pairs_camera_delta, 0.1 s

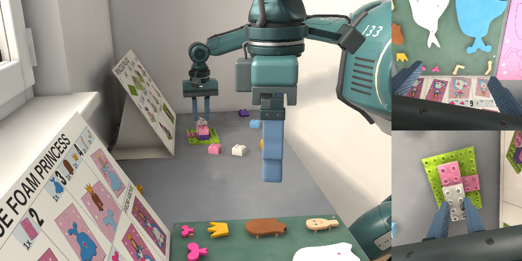R 18 -45 1349, 5 94 32, -100 7 -7, 25. L 96 25 509, 4 95 32, -19 33 -93, 110. Base. Camera 461, -4 -95 -32

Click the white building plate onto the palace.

R: position x=+0 y=+5 z=+2 grip=-25 | base forward=+0 left=+0 turn_left=+0.0
